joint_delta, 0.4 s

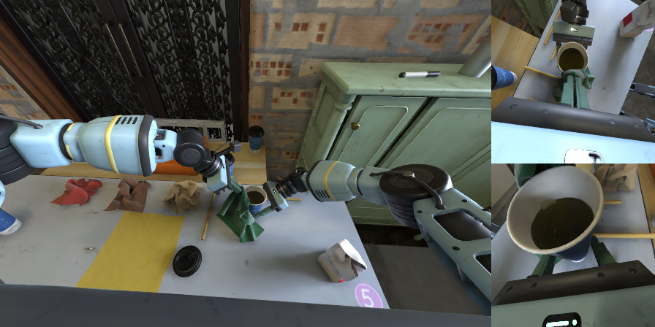R joints 97 16 -127 59 -2 53 60, 494 -10 53, -28 80 -53, 94 34 1, 63. L joints 115 36 -108 108 94 -45 -8, 474 49 203, 11 -49 -87, -98 -22 0, 2. Torso joints 460. Base. Head 3 45. Camera 162 4 629, 71 4 -71, 5 -100 0

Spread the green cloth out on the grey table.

R500501501501501501499498 L500500500501500500501502 B500500500
